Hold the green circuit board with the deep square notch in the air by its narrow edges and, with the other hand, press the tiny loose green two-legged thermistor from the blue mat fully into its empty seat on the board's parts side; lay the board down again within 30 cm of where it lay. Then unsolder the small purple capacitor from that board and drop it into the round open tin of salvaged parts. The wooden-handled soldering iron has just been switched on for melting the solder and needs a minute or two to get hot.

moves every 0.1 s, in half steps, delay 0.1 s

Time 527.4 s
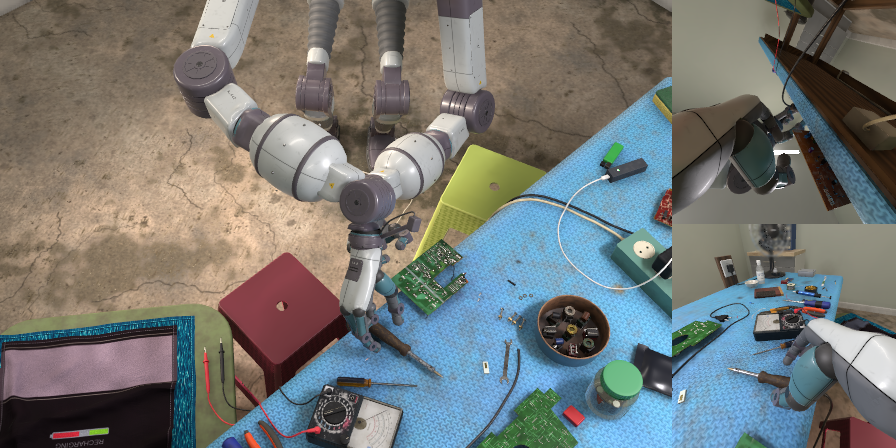C556 R522842421541585466436500423031t521523653i522593655m508555593e433799541 L529846468554443438575500566012t524465633i526419635m508446593e586893609

hold
L500500500
hold
R500504500
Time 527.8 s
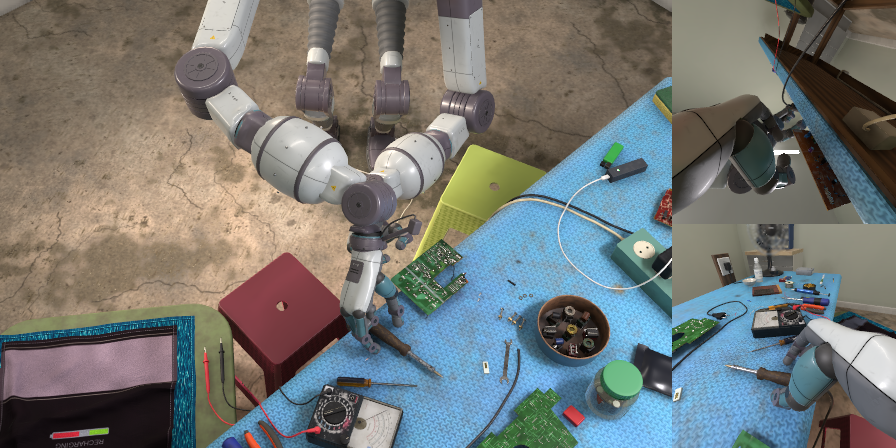C556 R522843421540585466436500423031t521523653i522593655m508555593e433799541 L529846468554443438575500566012t524465633i526419635m508446593e586893609

R500506500
R502508500
R500508500
R500508500
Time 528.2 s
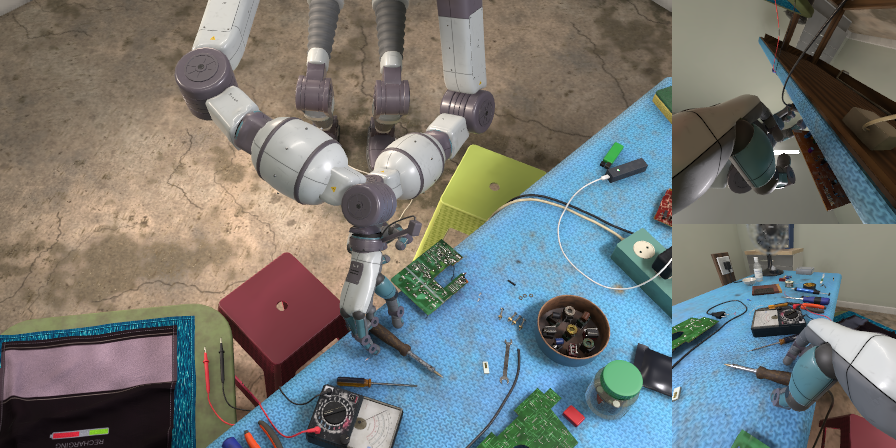C556 R523844421541585466436500423031t521523653i522593655m508555593e433799541 L529846468554443438575500566012t524465633i526419635m508446593e586893609

R500500500
hold
hold
hold
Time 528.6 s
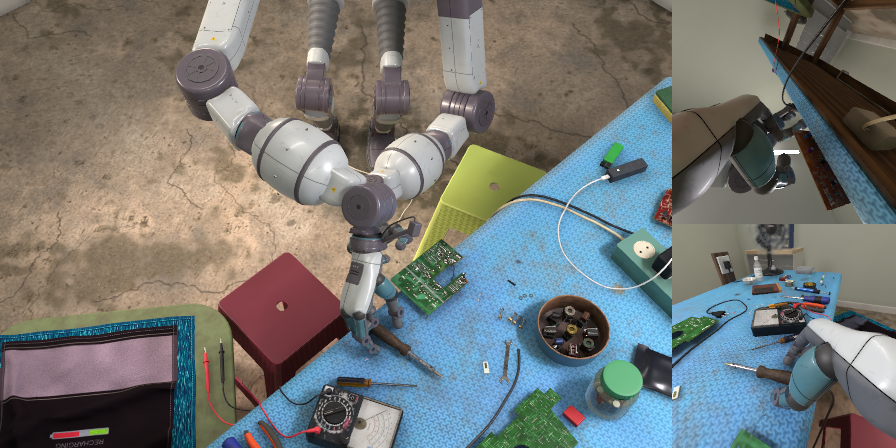C556 R523844421541585466436500423031t522523653i522593655m508555593e433800541 L529846468554443438575500566012t524465633i526419635m508446593e586893609

hold
hold
Rt500501500
Rt500504500i500496500
